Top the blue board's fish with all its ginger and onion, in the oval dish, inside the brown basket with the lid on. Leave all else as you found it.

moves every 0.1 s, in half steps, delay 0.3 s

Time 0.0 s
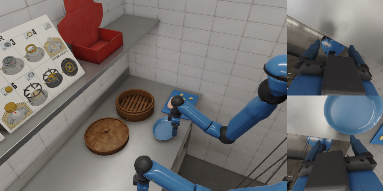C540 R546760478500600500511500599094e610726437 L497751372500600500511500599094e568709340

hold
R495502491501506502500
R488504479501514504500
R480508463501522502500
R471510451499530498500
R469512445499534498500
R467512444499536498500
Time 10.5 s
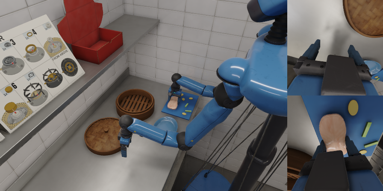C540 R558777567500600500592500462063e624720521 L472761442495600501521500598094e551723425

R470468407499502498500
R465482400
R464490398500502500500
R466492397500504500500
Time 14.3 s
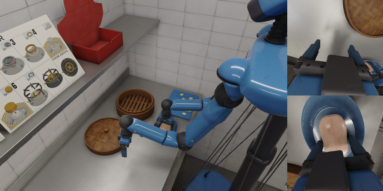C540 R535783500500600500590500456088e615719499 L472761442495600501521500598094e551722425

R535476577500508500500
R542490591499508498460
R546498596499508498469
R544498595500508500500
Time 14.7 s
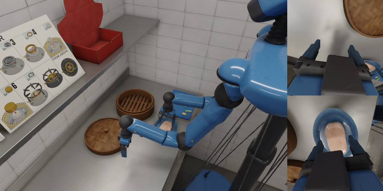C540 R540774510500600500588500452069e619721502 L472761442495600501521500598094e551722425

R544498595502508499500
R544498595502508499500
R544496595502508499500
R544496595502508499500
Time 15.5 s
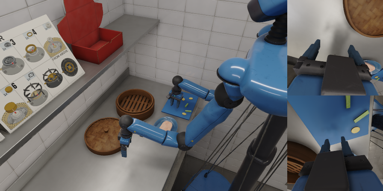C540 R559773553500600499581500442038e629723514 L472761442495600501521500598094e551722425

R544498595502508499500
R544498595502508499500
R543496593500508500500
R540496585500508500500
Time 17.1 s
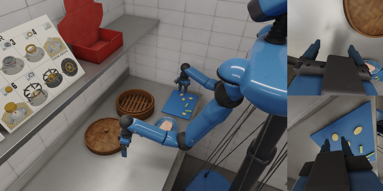C540 R578780594500600500572499431038e629718533 L472761442495600501521500598094e551722425

R500512500
hold
hold
R500502500500500500482
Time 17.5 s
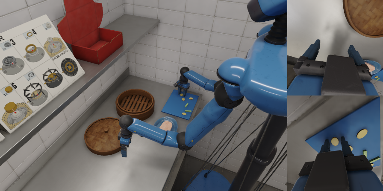C540 R578785594500600500572500430038e629718533 L472761442495600501521500598094e551722425

hold
hold
hold
hold
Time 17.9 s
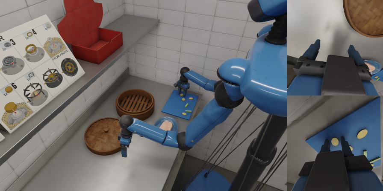C540 R578785594500600500572500430038e629718533 L472761442495600501521500598094e551722425

hold
hold
hold
R500476500
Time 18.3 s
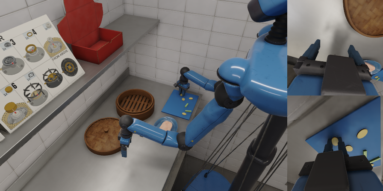C540 R578785594500600500572500430021e629718533 L472761442495600501521500598094e551722425

R497452492
R479458461500496500500
R463476428499492498500
R457488412499490498500
R453494409500490500500
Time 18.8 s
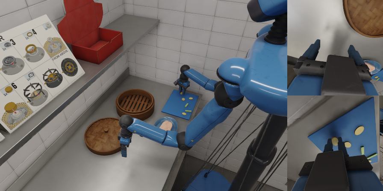C540 R576778590500600500573500431021e629719530 L472761442495600501521500598094e551722425

R453496409500490500500
R455494412498492501500
R457494412498492501500
R454496410498490501500
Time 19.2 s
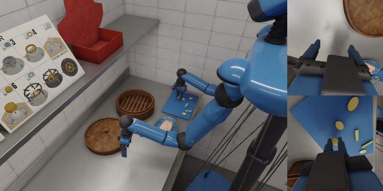C540 R566776571501600501578500437021e628722521 L472761442495600501521500598094e551722425

R454496410500490500500
R454494410500490500500
R454494410498490501500
R455494412498490501500
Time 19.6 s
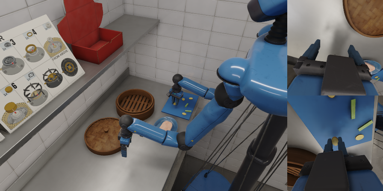C540 R556775551501600500582500442021e626723514 L472761442495600501521500598094e551722425

R457496412498490501500
R457496412500490500500
R455496414500492500500
R458496420498492501500
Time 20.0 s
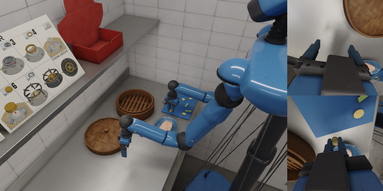C540 R545774529501600500586499450021e622722509 L472761442495600501521500598094e551722425

R468496437498492501500
R480498456
R490498478
hold
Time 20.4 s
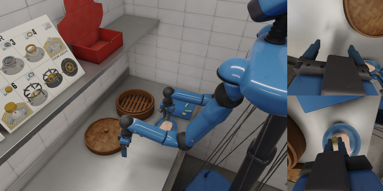C540 R537774513501600500589499455021e616720504 L472761442495600501521500598094e551722425

hold
hold
hold
hold
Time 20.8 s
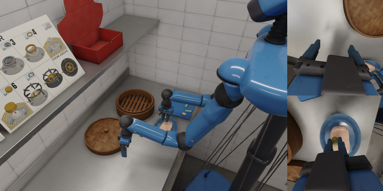C540 R536774511501600500589499455021e615719503 L472761442495600501521500598094e551722425

R498518501
R498534501
R498534501
R500526500501498502508
R500514500
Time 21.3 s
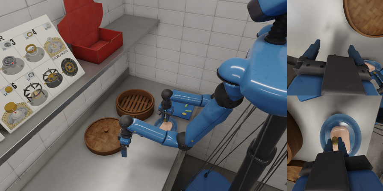C540 R536776511501600500589499455021e615719503 L472761442495600501521500598094e551722425

R502504499500500500500
hold
hold
hold
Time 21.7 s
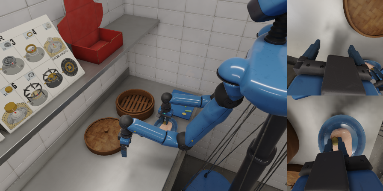C540 R536781511500600500590500456022e615719503 L472761442495600501521500598094e551722425

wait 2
R501474502
R505450507500500500510
R521458535500496500500
R542480568500490500500
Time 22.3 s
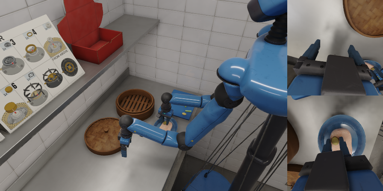C540 R536781511501600500590499455029e615719503 L472761442495600501521500598094e551722425

R555494584500490500500
R556498588500490500500
R555498586499488498500
R553498585499488498500
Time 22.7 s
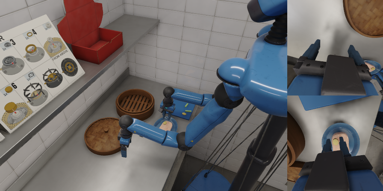C540 R543773524500600500592500460038e621722507 L472761442495600501521500598094e551722425

R552500583502490499500
R555500584502490499500
R555498586502490499500
R555498586500490500500
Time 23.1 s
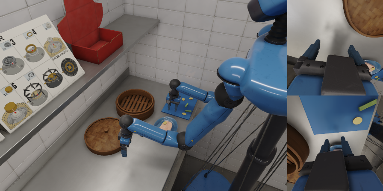C540 R555773543500600499595500468039e628724511 L472761442495600501521500598094e551722425

R555498584500488500500
R553498585502488499500
R552500583502490499500
R548500578502492499500
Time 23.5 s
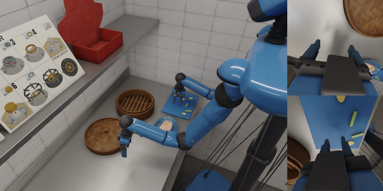C540 R566772560500600499597500475039e632724516 L472761442495600501521500598094e551722425

R537498559502492499500
R525498540
R514500520500498500500
hold
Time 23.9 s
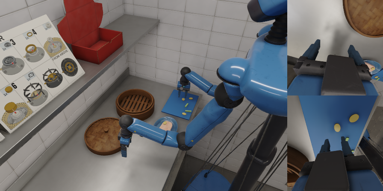C540 R577772577500600500598500483039e634723522 L472761442495600501521500598094e551722425

hold
hold
R500518494
R500540489
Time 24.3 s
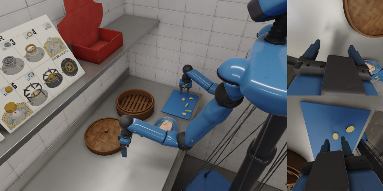C540 R579772581500600500599500485039e634723523 L472761442495600501521500598094e551722425

R501548491500498500500
R499546496
R499536498
R500524500
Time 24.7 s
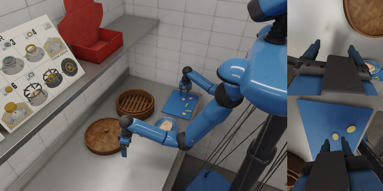C540 R579778580500600500599500485039e634723522 L472761442495600501521500598094e551722425

R500512500
hold
hold
R500502500499500498482
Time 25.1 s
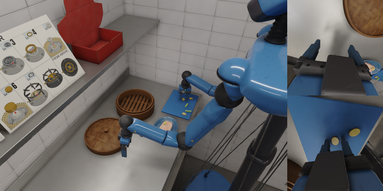C540 R579785579500600500599500485039e635723522 L472761442495600501521500598094e551722425

hold
hold
hold
hold
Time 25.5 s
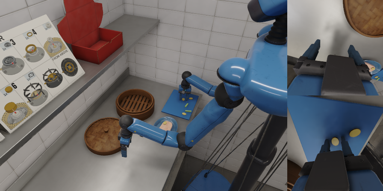C540 R579785579500600500599500485039e634723522 L472761442495600501521500598094e551722425

hold
hold
hold
R501476497
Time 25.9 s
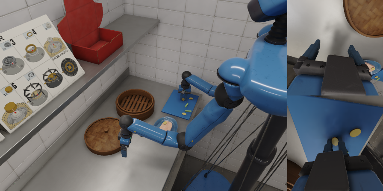C540 R579785579500600500599500485021e634723522 L472761442495600501521500598094e551722425

R497452491500502500500
R482456462500506500500
R467476429500508500500
R459488413500510500500
R456492410500512500500
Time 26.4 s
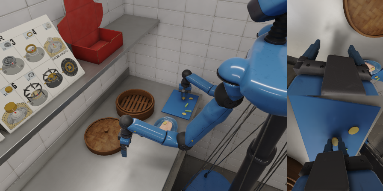C540 R578779578500600500599500484021e635724520 L472761442495600501521500598094e551722425

R457494412500512500500
R457494413498510501500
R457494413498510501500
R457494412500512500500
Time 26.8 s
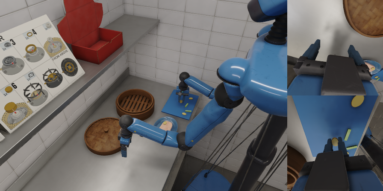C540 R569776559500600501597500476021e635725513 L472761442495600501521500598094e551722425

R457494412500512500500
R457494412498510501500
R458494411498510501500
R457494412498512501500
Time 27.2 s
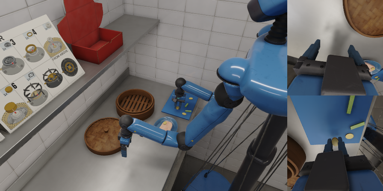C540 R559775539500600501595500468021e632725508 L472761442495600501521500598094e551722425

R458496415498510501500
R462498420500510500500
R470496436500508500500
R480496456498504501500
